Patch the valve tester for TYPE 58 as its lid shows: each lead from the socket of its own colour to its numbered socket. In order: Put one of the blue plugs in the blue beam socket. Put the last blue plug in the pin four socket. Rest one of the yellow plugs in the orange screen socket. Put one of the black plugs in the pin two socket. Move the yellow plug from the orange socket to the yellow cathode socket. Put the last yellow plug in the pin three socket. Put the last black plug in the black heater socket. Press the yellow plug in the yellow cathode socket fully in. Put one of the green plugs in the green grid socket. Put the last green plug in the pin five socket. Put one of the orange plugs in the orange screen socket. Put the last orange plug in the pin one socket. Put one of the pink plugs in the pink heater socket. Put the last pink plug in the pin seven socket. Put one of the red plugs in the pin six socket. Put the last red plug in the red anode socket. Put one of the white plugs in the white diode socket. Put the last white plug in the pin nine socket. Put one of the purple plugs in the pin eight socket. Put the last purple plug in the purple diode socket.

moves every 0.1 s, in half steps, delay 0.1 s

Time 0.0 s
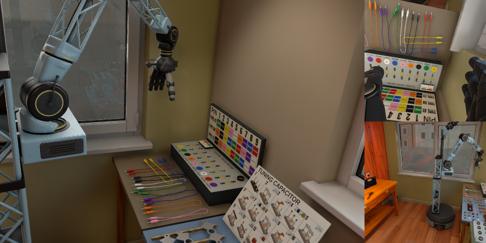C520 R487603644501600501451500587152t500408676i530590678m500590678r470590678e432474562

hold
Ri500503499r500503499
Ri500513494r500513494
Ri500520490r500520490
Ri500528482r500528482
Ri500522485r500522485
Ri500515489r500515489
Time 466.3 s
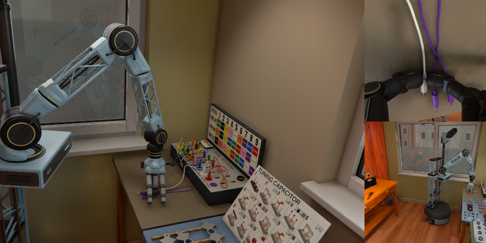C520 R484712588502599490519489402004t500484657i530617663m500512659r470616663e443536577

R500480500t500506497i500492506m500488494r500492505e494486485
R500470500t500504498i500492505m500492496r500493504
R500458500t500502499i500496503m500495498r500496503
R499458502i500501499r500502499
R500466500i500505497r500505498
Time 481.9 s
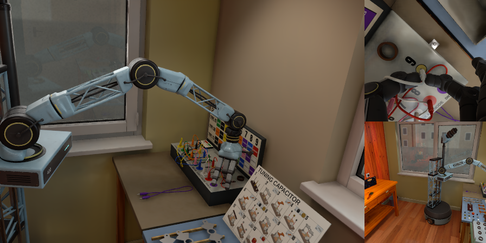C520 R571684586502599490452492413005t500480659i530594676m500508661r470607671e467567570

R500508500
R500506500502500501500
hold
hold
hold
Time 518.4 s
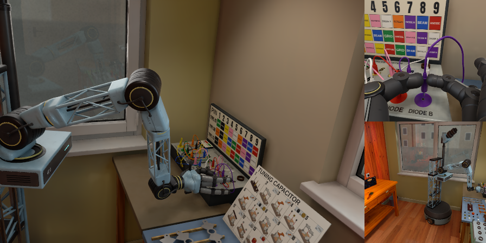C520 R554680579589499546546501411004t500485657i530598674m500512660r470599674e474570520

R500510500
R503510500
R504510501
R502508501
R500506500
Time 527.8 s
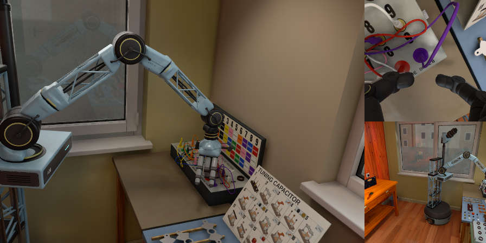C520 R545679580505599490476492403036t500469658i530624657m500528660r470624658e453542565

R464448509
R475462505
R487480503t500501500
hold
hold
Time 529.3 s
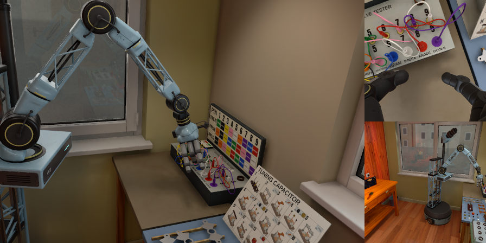C520 R527660589544590510507507401061t500456668i530625657m500541669r470623658e423514558

R461470519506474458500t500501498
R460470524505474457500t500502498e443478531
R461470522501476454500e455484533
R465474517499480457500e469492531
R473478514499486463500e480500527
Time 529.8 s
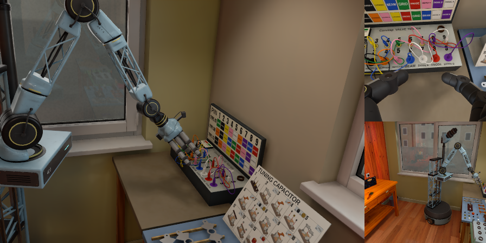C520 R518653594568569524530503405060t500457667i530625657m500541669r470623658e411508563

R481484510500490472500e491504521
R488490505500494482500e497504516
R495494503500496490500
hold
hold
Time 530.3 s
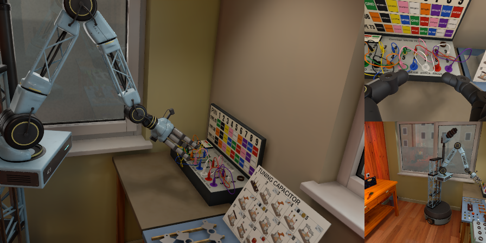C520 R514649596578555529537496407060t500457667i530625657m500541669r470623658e408508568

hold
hold
hold
R502502501
hold
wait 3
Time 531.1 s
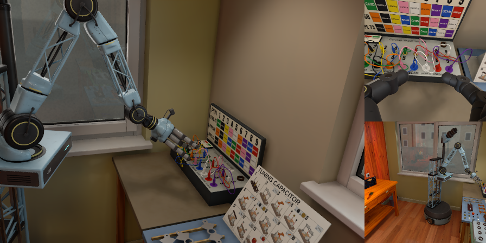C520 R515649597578555529537497407060t500457667i530625657m500541669r470623658e408508568

hold
hold
hold
hold
hold
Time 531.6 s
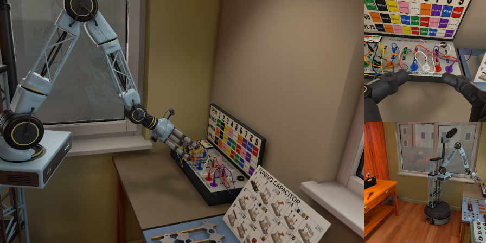C520 R515649597578555529537497407060t500457667i530625657m500541669r470623658e408508568

hold
hold
hold
hold
hold
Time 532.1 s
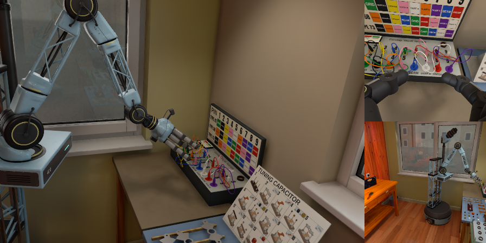C520 R515649597578555529537497407060t500457667i530625657m500541669r470623658e408508568

done
